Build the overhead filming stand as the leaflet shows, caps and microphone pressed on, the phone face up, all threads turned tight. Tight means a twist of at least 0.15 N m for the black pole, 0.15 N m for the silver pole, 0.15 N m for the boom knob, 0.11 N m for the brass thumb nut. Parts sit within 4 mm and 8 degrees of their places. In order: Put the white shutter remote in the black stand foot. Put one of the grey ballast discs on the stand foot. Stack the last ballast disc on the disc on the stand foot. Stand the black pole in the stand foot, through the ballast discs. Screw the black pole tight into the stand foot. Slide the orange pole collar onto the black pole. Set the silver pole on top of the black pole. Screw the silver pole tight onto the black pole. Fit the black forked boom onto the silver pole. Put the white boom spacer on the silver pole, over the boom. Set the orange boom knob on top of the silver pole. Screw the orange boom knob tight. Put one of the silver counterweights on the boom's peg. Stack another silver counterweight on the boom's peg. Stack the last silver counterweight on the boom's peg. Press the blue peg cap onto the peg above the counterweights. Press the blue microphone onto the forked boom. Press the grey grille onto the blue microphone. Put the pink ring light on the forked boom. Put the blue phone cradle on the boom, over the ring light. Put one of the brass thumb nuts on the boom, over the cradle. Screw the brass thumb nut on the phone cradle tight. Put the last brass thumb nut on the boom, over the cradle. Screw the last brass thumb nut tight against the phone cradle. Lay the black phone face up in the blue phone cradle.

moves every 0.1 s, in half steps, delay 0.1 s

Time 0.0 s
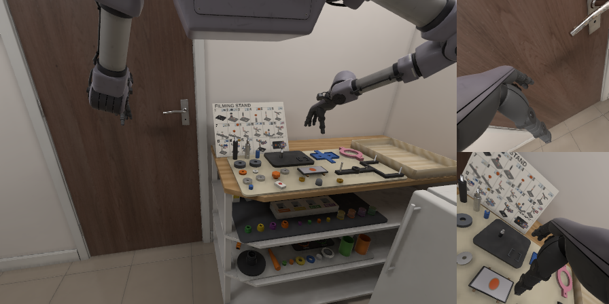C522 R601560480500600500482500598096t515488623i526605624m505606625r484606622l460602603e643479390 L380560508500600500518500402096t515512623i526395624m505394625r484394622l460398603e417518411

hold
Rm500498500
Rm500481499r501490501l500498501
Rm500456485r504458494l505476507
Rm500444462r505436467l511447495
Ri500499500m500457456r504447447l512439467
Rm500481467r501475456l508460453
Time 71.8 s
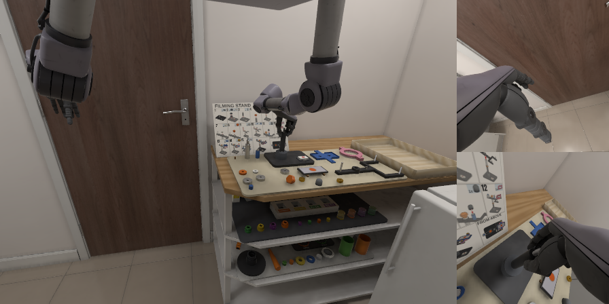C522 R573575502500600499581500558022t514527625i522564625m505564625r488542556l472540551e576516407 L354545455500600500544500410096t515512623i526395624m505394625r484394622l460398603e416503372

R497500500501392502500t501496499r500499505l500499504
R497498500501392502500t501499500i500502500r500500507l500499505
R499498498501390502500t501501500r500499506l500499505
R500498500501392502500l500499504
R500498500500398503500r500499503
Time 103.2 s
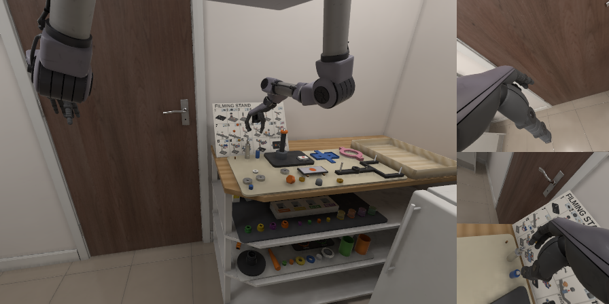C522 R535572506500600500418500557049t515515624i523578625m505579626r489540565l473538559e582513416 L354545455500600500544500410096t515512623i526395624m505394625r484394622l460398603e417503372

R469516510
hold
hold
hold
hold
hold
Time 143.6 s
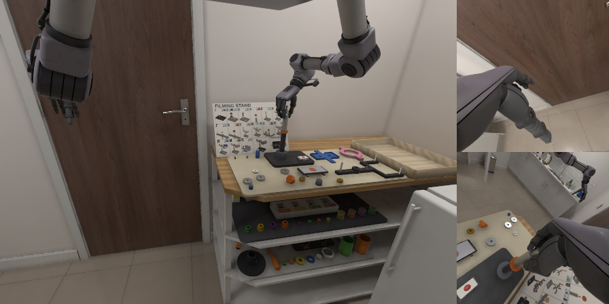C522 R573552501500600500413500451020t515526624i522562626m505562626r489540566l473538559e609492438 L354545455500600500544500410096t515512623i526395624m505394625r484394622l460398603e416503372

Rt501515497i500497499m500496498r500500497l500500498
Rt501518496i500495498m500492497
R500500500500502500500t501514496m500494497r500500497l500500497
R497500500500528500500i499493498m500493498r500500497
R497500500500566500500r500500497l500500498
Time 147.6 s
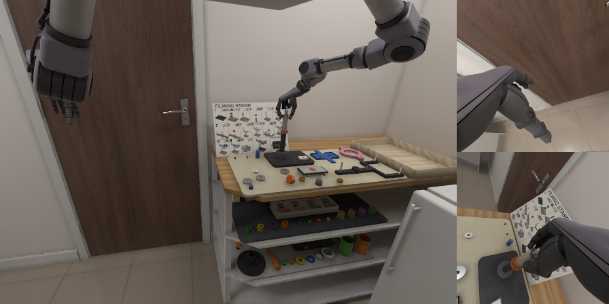C522 R573553501501600500413501549028t515525625i522568625m505568625r489541564l473538558e629479421 L354545455500600500544500410096t515512623i526395624m505394625r484394622l460398603e416503372

R499498498498390501500
R499496498498392501500l500500501
R500498500498404501500
R500498500497442500500
R499500498496478498500
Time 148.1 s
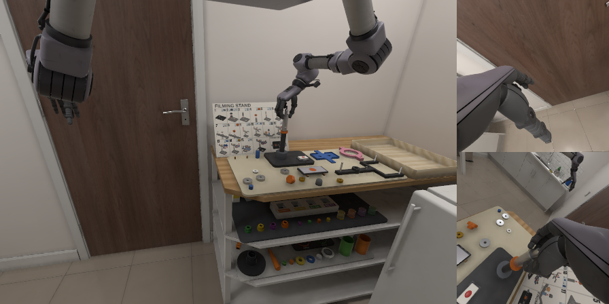C522 R573552501499600502411500455028t515525625i522568625m505568625r489541566l473538560e610491438 L354545455500600500544500410096t515512623i526395624m505394625r484394622l460398603e417503372

R502500499
hold
R500500500500500500500t500502500i500498500m500498500
R500500500t500506500i499495500m500495500
hold
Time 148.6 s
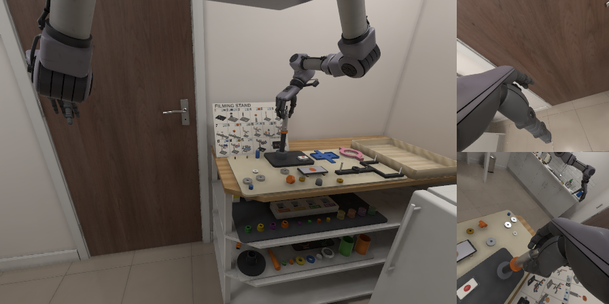C522 R573552501500600500413500452024t515527625i522566626m505566625r489541566l473538560e609492438 L354545455500600500544500410096t515512623i526395624m505394625r484394622l460398603e417503372

Rt499500500i499494500m500495500
Ri499494500m500495500
Ri499494500m500497500
Rt501508498i500498499m500499499
Rt501516496i500497498m500497498r500500498l500500498
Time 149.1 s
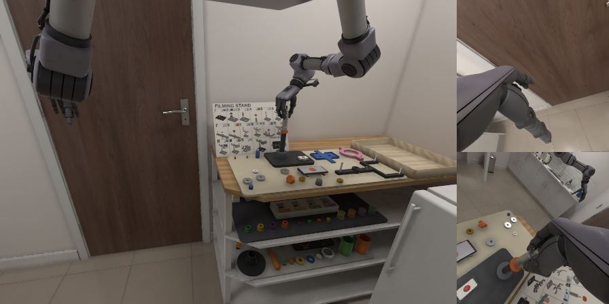C522 R573552501500600500413500452019t515526625i522560626m505561626r489541566l473538560e609492438 L354545455500600500544500410096t515512623i526395624m505394625r484394622l460398603e416503372

Rt502521494i500494497m500494497r500500497
Rt501515496i500494498m500495498l500500497
R497500500500506500500i499493498m500494498r500500497
R497500500500538500500t502514496m500494497r500500497l500500498
R498500501500576500500t502516495m500493497l500500498
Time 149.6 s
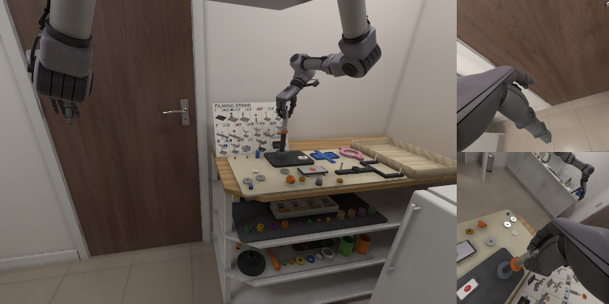C522 R573552501500600500411500455017t515529624i522561625m505562625r489541562l473538557e609492438 L354545455500600500544500410096t515512623i526395624m505394625r484394622l460398603e416503372

R500500500500602500500t502517495i499492497r500500497l500500498
R500502500501608502500t502519495i499491497m500492497l500500498
R498500501503606500500r500501497l500501498
R498500501503598500500l500501498
R498500501501594502500t502518494r500501498l500501498
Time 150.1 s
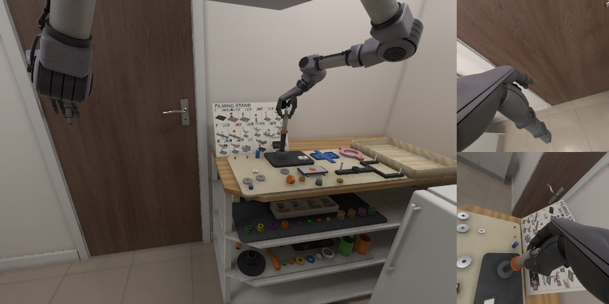C522 R573552501501600499413501550017t515530625i522562625m505562625r488541557l473539553e629479422 L354545455500600500544500410096t515512623i526395624m505394625r484394622l460398603e416503372

R498500501501594502500
R498500501503596500500
R500500503504604499500i499490497r500501499l500501499
R500500503502610499500
R501500504502616499500
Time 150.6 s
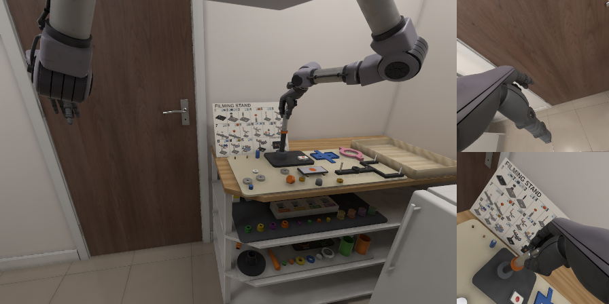C522 R573552501499600500475500597017t514530624i522561625m505562625r488542556l472540552e621492408 L354545455500600500544500410096t515512623i526395624m505394625r484394622l460398603e416503372

R501500504500618497500
R501500502500618497500
R501500502500614497500
R503500500500606497500
R503500500497594497500t504519494
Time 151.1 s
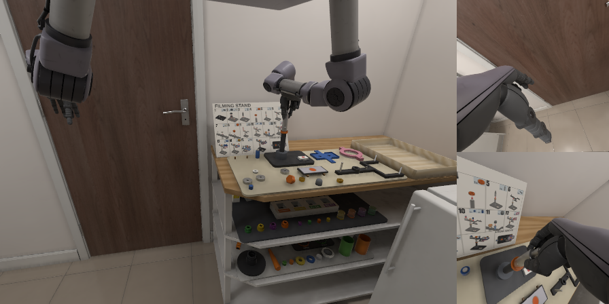C522 R573553502499600501577500563017t514530624i522561625m505562625r488543556l472540551e581515408 L354545455500600500544500410096t515512623i526395624m505394625r484394622l460398603e417503372

R502500499497556497500
R500500500
hold
hold
Rt502514497i499493498m500494498
R500500500500492500500t500504499i500498499m500498499
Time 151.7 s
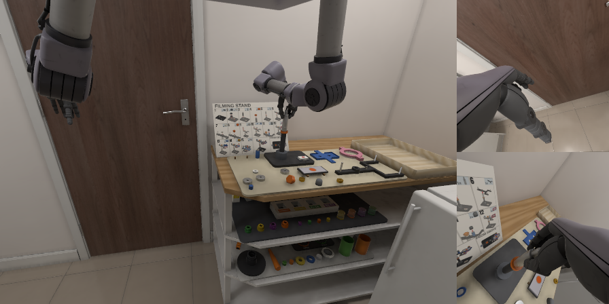C522 R573553502500600500590500543017t515530624i522561625m505561625r488543556l472540551e574515413 L354545455500600500544500410096t515512623i526395624m505394625r484394622l460398603e417503372

R500500500500460500500t500499500i500501500m500501500
R500500500500424500500
R500500500500402500500t500499500i500501500m500501500
R499500498500392500500i500501500m500501500
R499500498500386500500t500497500i500503500m500503500
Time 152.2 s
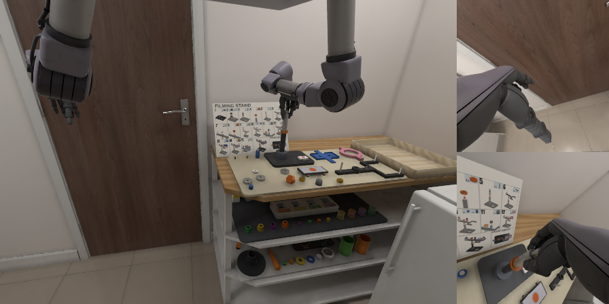C522 R573553502501600500553500585021t516527625i522563626m505563625r488543556l472540551e592511404 L354545455500600500544500410096t515512623i526395624m505394625r484394622l460398603e416503372

R499498498501384502500t500496500i501506500m500505500r500499503l500499503
R499498498500384503500t500497500r500498506l500498505
R500498497500386503500t499500500i500503500r500498508l501498506
R502498499500394503500r500498506
R502498499500404503500r500499504l500500503
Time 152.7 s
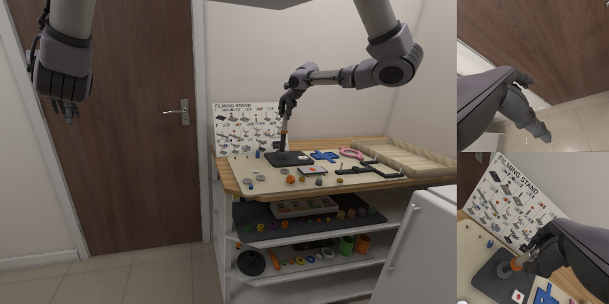C522 R572553501501600500463500593029t515524625i522569626m505568625r489541561l473538556e620493408 L354545455500600500544500410096t515512623i526395624m505394625r484394622l460398603e416503372

R500500500498408501500r500500503l500500502
R501500502498410501500
R501498502498408501500
R502498499498400501500
R500496500498392501500
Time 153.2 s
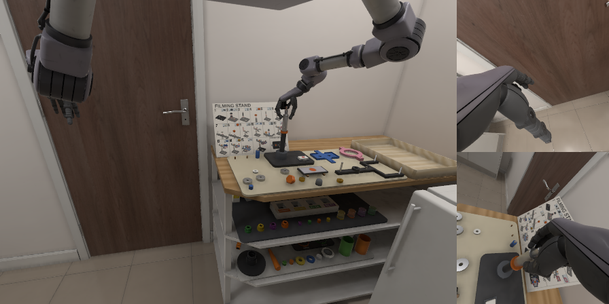C522 R573553501501600501403501525028t515525625i522569626m505568625r489540566l473538559e625481427 L354545455500600500544500410096t515512623i526395624m505394625r484394622l460398603e417503372

R500496500498390501500
R499498498496404501500
R499500498497440500500
R497498500497476500500
hold
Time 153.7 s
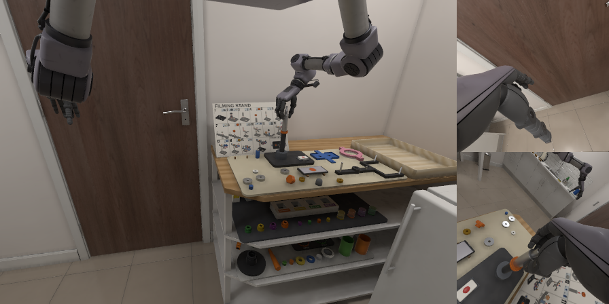C522 R573552501500600501412500452028t515525625i522569626m505568625r489540566l473538559e609492438 L354545455500600500544500410096t515512623i526395624m505394625r484394622l460398603e417503372

R500500500
Rt500503500i500497500m500498500
Rt500506500i499494500m500495500
Rt500506500m500495500
Rt500501500i499494500m500495500
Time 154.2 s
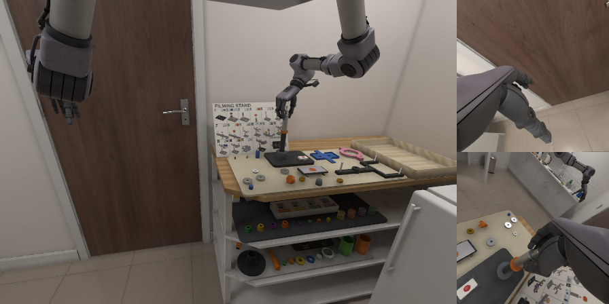C522 R573552501500600500413500451024t515527625i522566626m505566625r489540566l473538559e609492438 L354545455500600500544500410096t515512623i526395624m505394625r484394622l460398603e417503372

Ri499494500m500495500
Ri500496500m500494500
Rt501506499i500498499m500499499
Rt501512497i500497498m500499498r500500498l500500499
Rt501516496i500495498m500497498r500500497l500500497
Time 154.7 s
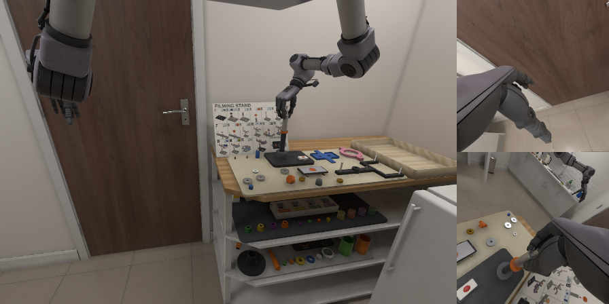C522 R573552501500600500413500451019t515528625i522561626m505562625r489540566l473538559e609492438 L354545455500600500544500410096t515512623i526395624m505394625r484394622l460398603e416503372

Ri499494498m500495498
R498500501500506500500r500500497
R498500501500540500500i499493498r500500497l500500498
R498500501502576499500l500500498
R500500500502600499500r500500497l500500498
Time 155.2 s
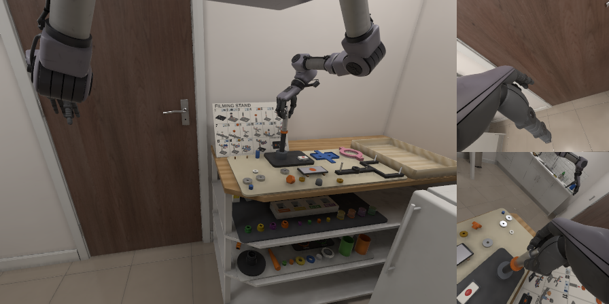C522 R573553501501600500403501477017t514529625i522562626m505562625r489540561l473538555e616488434 L354545455500600500544500410096t515512623i526395624m505394625r484394622l460398603e416503372

R500500500501608502500l500501498
R498500501501602502500
R498502501501596502500r500501497l500501498
R498500501503594500500
R498500501503592500500
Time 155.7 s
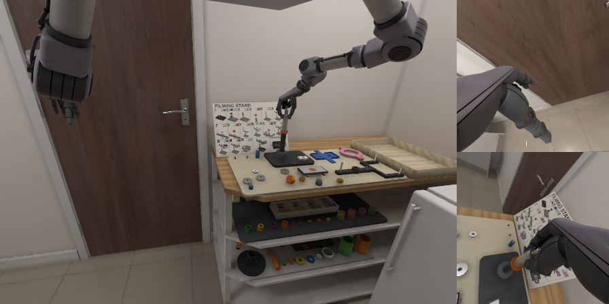C522 R573553501500600499417501556017t514529625i522561626m505562625r488541558l473539553e628479422 L354545455500600500544500410096t515512623i526395624m505394625r484394622l460398603e416503372

R498500501503596500500t502513497r500501499l500501499
R500500503502604499500
R500500503502610499500
R501500504502616499500
R503500503502614499500
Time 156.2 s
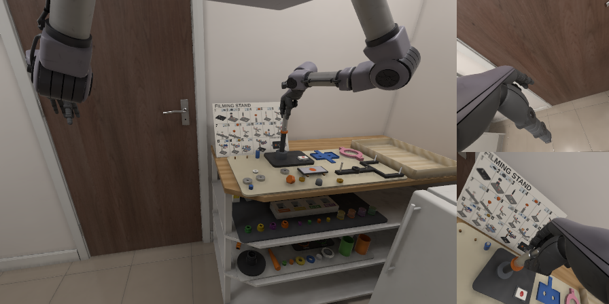C522 R573553501499600500495500600018t513529625i522561626m505562625r488542556l472540551e615498405 L354545455500600500544500410096t515512623i526395624m505394625r484394622l460398603e416503372

R501500502500608497500
R503500500499592498500t506514496m500494497r500501500l500501499
R502500499499554498500
hold
hold
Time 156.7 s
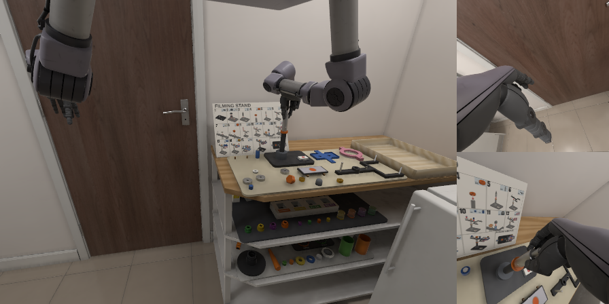C522 R573553502499600501563500577017t513529625i522561625m505563625r488543556l472541551e586513405 L354545455500600500544500410096t515512623i526395624m505394625r484394622l460398603e417503372

hold
Rt506520494i499491497m500490496l500499501
R502500499499504498500t507528490i499487495m500487494
R502500499499514498500t508528489i499486495
R503500500500524500500m500487494
R503500500500528500500
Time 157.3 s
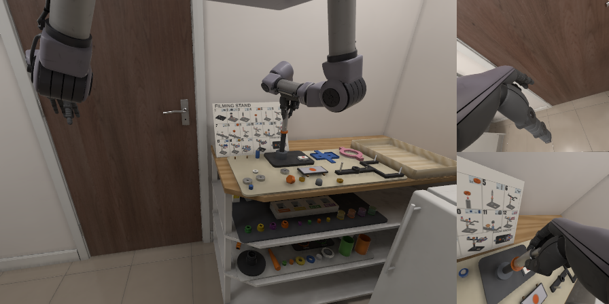C522 R573553502500600501570500571016t513530624i522560625m505562625r488543556l472540551e583514407 L354545455500600500544500410096t515512623i526395624m505394625r484394622l460398603e416503372

R503500500499530498500
R502500499499530498500
R502500499500532500500
R503500497500532500500
R503500497497530500500t511528489l500501499
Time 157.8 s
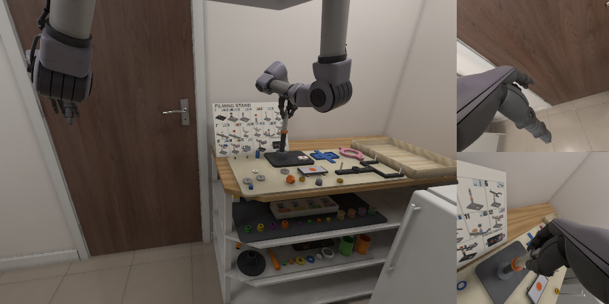C522 R573553502500600501585500552016t511530624i522560625m505562625r488543556l472540551e577515410 L354545455500600500544500410096t515512623i526395624m505394625r484394622l460398603e417503372

R503500497497518500500
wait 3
Rt503514496i499494498m500492497
Rt499500500i500499500m500499500
Rt500499500i500501500m500501500
R503500495
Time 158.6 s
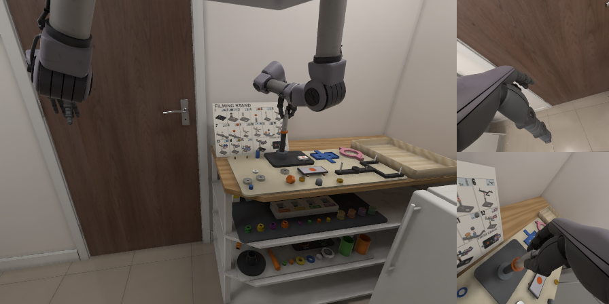C522 R573552502500600500590500543018t515529624i522559625m505563626r488543556l472541550e574515413 L354545455500600500544500410096t515512623i526395624m505394625r484394622l460398603e416503372

Rt501500500i500501500m500501500
R500496497m500502500
R500480497t499497499i500504499m500505500
R503464495500498500500t499493499i501510499m500508500r500498504l500499504
R513460481500486500500t499489500i501515499m500510500r500497506l501497505
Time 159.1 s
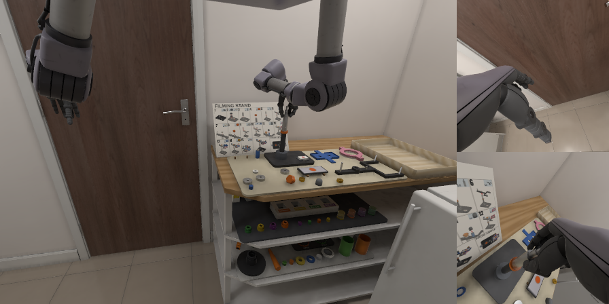C522 R573550501500600500590500543024t515526624i522564625m505567625r488543556l472541551e575515413 L354545455500600500544500410096t515512623i526395624m505394625r484394622l460398603e417503372

R524470463500474500500t500492500m500509500r500497507l500499505
R537494444500462500500i501506501m500505500r500499506l500499504
R542512438500456500500t500499500r500500504l500499504
R536516443500460500500
R524512460500470500500i500499500r500500501
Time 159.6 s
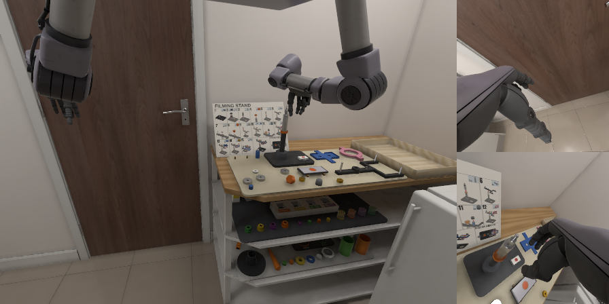C522 R581547489501600500574499567045t515517624i523577626m505577625r489540565l473538558e593511400 L354545455500600500544500410096t515512623i526395624m505394625r484394622l460398603e416503372

R510506481l500500501
hold
hold
hold
B500499499
B497493494
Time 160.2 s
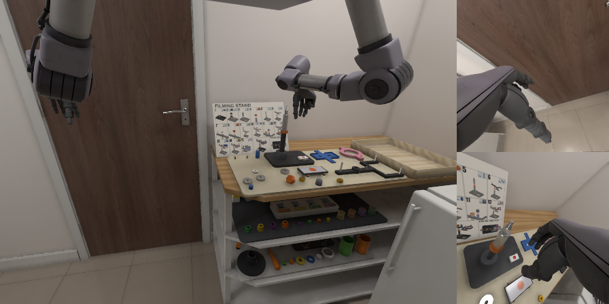C522 R583548486500600500568499574044t515517624i523576626m505577625r489540566l473538559e603505393 L354545455500600500544500410096t515512623i526395624m505394625r484394622l460398603e417503372

R500500500500498500500 B490482483
B483468471
R507500499500500500500 B477457462
B473449455
B471447453
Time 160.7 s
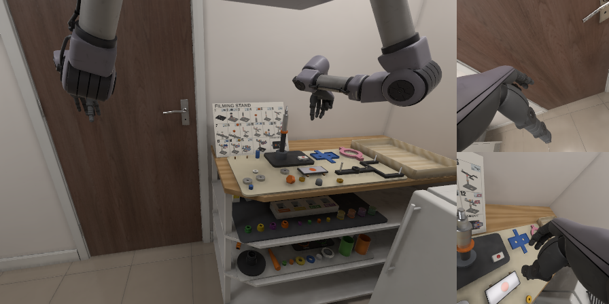C522 R605548480500600500573500569044t515517624i523576626m505577625r489540566l473538559e618505386 L374545466500600500537500407096t515512623i526395624m505394625r484394622l460398603e430503378

R499500498 B470447452
B473452456
B477459462
B484470473
B491483484
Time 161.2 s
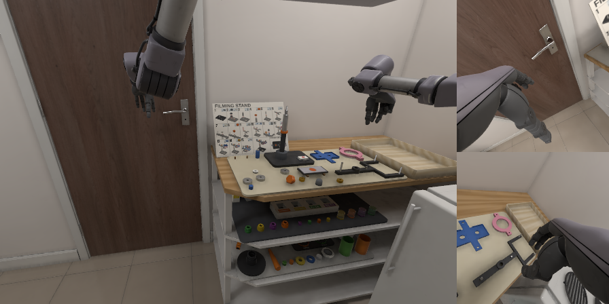C522 R653548460500600500583500556044t515517624i523576626m505577625r489540566l473538559e650505366 L423546485500600500521500402096t515512623i526395624m505394625r484394622l460398603e463503389

hold
hold
hold
hold
hold
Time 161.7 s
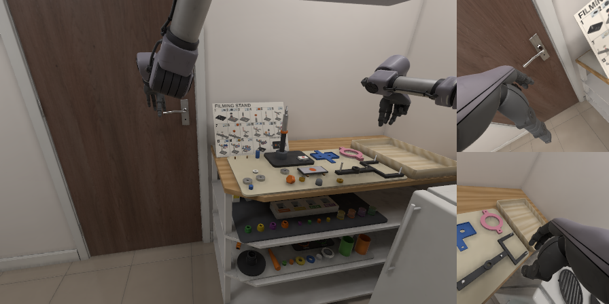C522 R659548456500600500584500554044t515517624i523576626m505577625r489540566l473538559e654505362 L430545487500600500518500402096t515512623i526395624m505394625r484394622l460398603e468503390

hold
R502520506500486500500
R503542513500470500500
R505566519500454500500
R505580525500444500500
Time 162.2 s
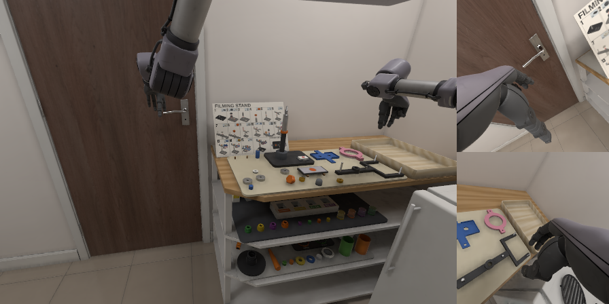C522 R660552458500600500579500562044t515517624i523576626m505577625r489540566l473538559e656504361 L430545487500600500518500402096t515512623i526395624m505394625r484394622l460398603e468503390

R506590526500436500500
R507592528501434502500
R508594529501432502500
R507592528501432502500
R507590528501434502500
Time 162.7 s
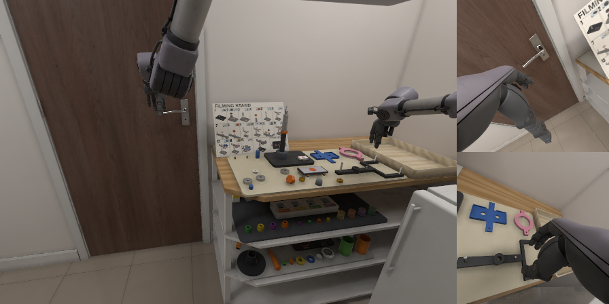C522 R662577465500600499528501596044t515517624i523576626m505577625r489540566l473538559e658504365 L430545487500600500518500402096t515512623i526395624m505394625r484394622l460398603e468503390

R509584526501438502500
R506566523503452500500
R504550517502464499500
R502528509502478499500
hold
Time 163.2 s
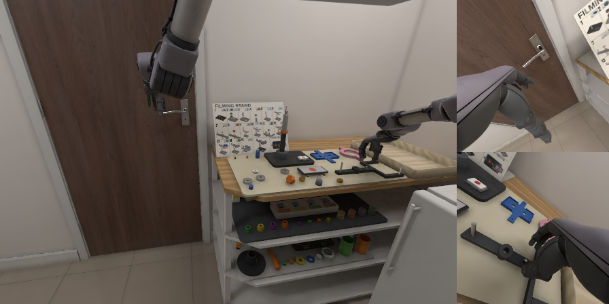C522 R663596471500600500484500599044t515517624i523576626m505577625r489540566l473538559e656507378 L430545487500600500518500402096t515512623i526395624m505394625r484394622l460398603e468503390

hold
hold
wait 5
R498500501
hold
hold
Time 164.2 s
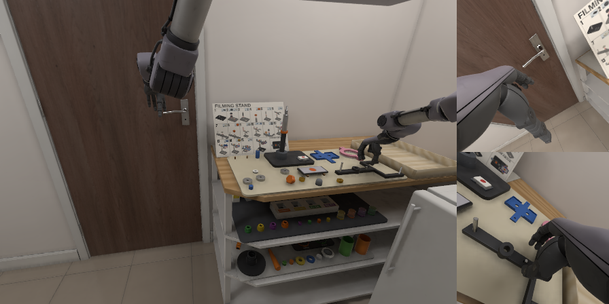C522 R663596471500600500482500598044t515517624i523576626m505577625r489540566l473538559e656507378 L430545487500600500518500402096t515512623i526395624m505394625r484394622l460398603e468503390

hold
R499518498
R497534500
R497544500
R498542501
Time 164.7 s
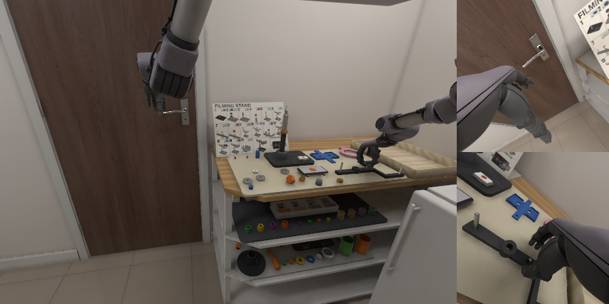C522 R663601471500600500482500598044t515517624i523576626m505577625r489540566l473538559e654508380 L430545487500600500518500402096t515512623i526395624m505394625r484394622l460398603e468503390

R500534500
R498522501
R500512500
hold
hold
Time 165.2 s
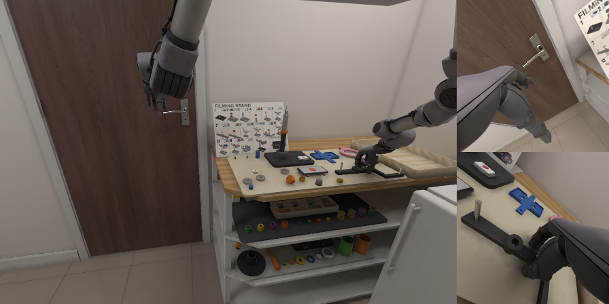C522 R662607471500600500482500598044t515517624i523576626m505577625r489540566l473538559e650510386 L430545487500600500518500402096t515512623i526395624m505394625r484394622l460398603e468503390

hold
Rt500503500i500496500m500496500
Rt500505500i499494500m500495500
Rm500495500
Rt500504500i499494500m500495500
Rt500504500i499494500m500495500
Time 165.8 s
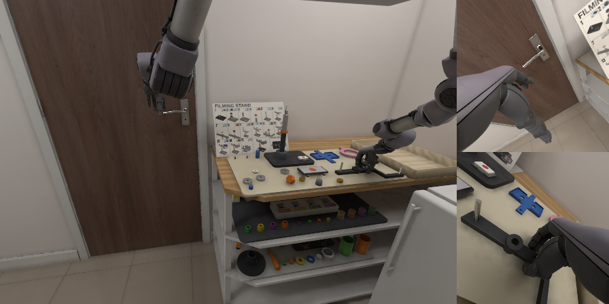C522 R662607471500600500482500598034t515522624i523570626m505571625r489540566l473538559e650510386 L430545487500600500518500402096t515512623i526395624m505394625r484394622l460398603e468503390

Ri499494500m500495500
Rt500504500i499494500m500495500
Rt500504500i499494500m500495500
Rt500504500i499493500m500495500
Rt500499500i500499499m500494500
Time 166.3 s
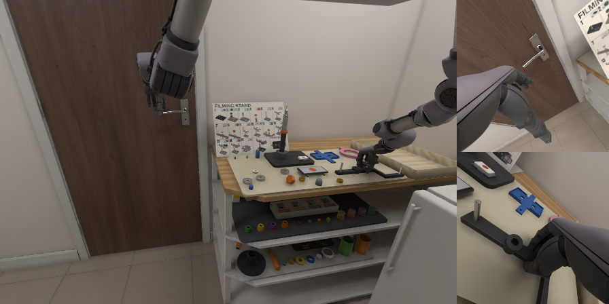C522 R662607471500600500482500598024t515525625i522563626m505564626r489540566l473538559e650509386 L430545487500600500518500402096t515512623i526395624m505394625r484394622l460398603e468503390

Rt501507498i500494498m500497498
Rt502523493i499488495m500491495r500500498l500500498
Rt504537485i498481493m500486492r500500497
Rt505540483i498479492m500483492l500500497
Rr500500497
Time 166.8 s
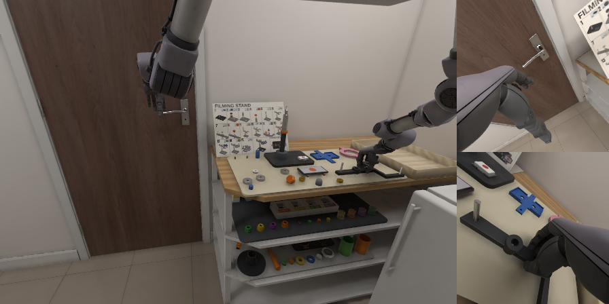C522 R663607471500600500482500598020t515527624i522561625m505562625r489540563l473538558e650510386 L430545487500600500518500402096t515512623i526395624m505394625r484394622l460398603e468503390

Rr500500497l500500498
R500488500i498479491l500500498
R498464501r500500497l500500498
R498438510
R495414522m500483491r500501497l500501498
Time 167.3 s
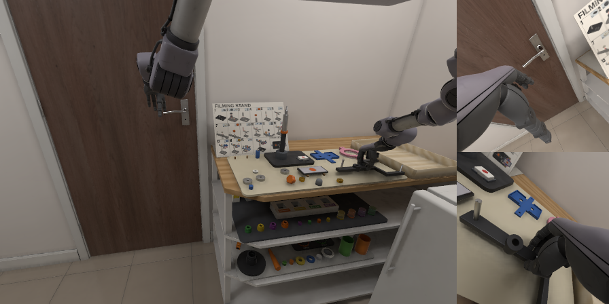C522 R662600472500600500482500598020t514527624i522561626m505562625r489540559l473538554e653508381 L430545487500600500518500402096t515512623i526395624m505394625r484394622l460398603e468503390

R494414528
R495430525
R495456517r500501499l500501498
R496480508
hold
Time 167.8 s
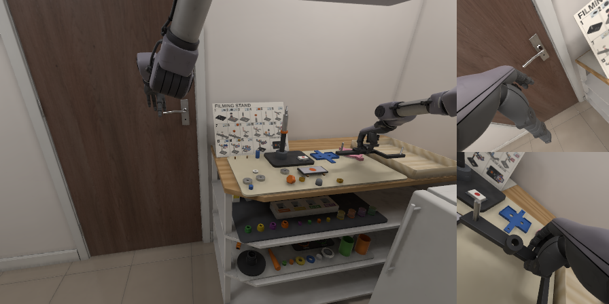C522 R661585477500600500482500598020t514527624i522561626m505562625r488542557l472539552e659505379 L430545487500600500518500402096t515512623i526395624m505394625r484394622l460398603e468503390

Rr500501499l500501499
hold
B501503500
B504511500
B508523500
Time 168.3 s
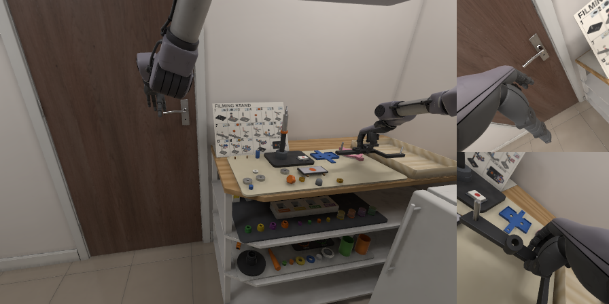C522 R660585477500600500482500598020t514527624i522561626m505562625r488543556l472540551e659505379 L430546487500600500518500402096t515512623i526395624m505394625r484394622l460398603e468503390

B511534500
B515544501
B518552501
B520559500
B521562500
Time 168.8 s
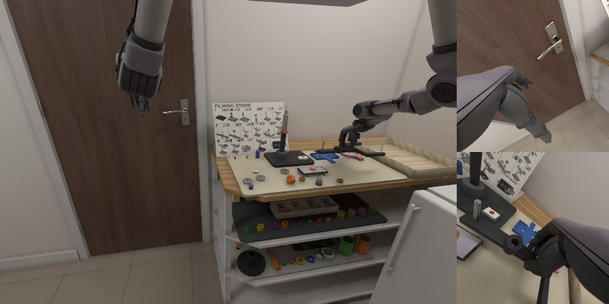C522 R634585481500600500482500598020t514527624i522561626m505562625r488543556l472540551e632505383 L404545491500600500518500402096t515512623i526395624m505394625r484394622l460398603e442503394

B521564500
B521563501
B520558501
B518552500
B514543500
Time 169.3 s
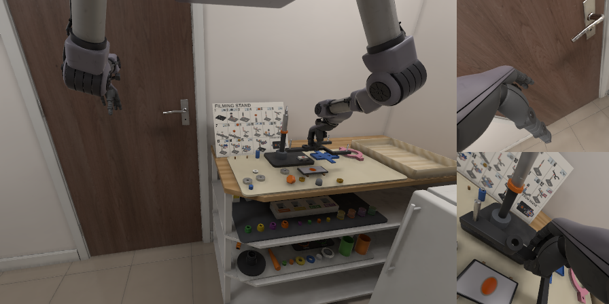C522 R603585485500600500482500598020t514527624i522561626m505562625r488543556l472540551e604505387 L372545495500600500519500402096t515512623i526395624m505394625r484394622l460398603e414503398

B511534500
B508523500
B504511500
hold
hold
